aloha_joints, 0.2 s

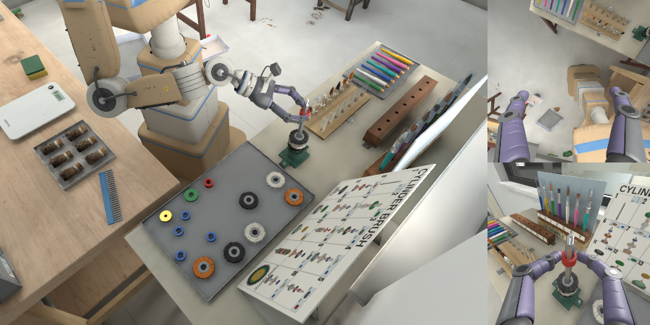R joints 16 30 -23 108 -12 -44 130, 560 -245 200, 89 19 -41, 21 -98 0, 21, tips 0 -18 145, 0 19 146. L joints 148 -1 -146 66 -78 73 -137, 421 213 479, 0 0 -100, 0 -100 0, 126, tips 0 75 146, 0 -74 147. Torso joints 575. Base. Camera 622 -822 804, -20 51 -83, 93 37 1
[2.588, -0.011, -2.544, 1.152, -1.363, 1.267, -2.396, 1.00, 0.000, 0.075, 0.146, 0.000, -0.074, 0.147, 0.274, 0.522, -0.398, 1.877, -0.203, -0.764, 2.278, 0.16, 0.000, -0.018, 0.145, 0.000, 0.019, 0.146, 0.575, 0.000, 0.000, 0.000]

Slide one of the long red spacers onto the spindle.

[2.588, -0.013, -2.546, 1.150, -1.362, 1.269, -2.397, 1.00, 0.000, 0.075, 0.146, 0.000, -0.074, 0.147, 0.231, 0.499, -0.466, 1.757, -0.059, -0.629, 2.177, 0.05, 0.000, -0.010, 0.143, 0.000, 0.007, 0.142, 0.575, 0.000, 0.000, 0.000]
